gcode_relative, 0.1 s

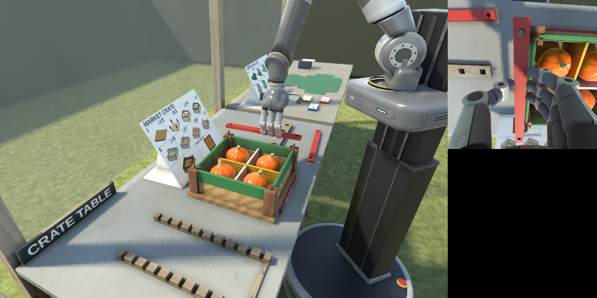R 340 -238 174, 1 2 -100, 70 71 2, 21, tips 0 -27 176, 30 17 178, 0 17 178, -30 19 178. Base. Camera 832 663 677, -25 -83 -51, -95 30 -2

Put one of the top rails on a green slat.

G91 G1 X5.2 Y5.0 Z-0.6 A-0.2 B-0.2 C-0.3 S6.4
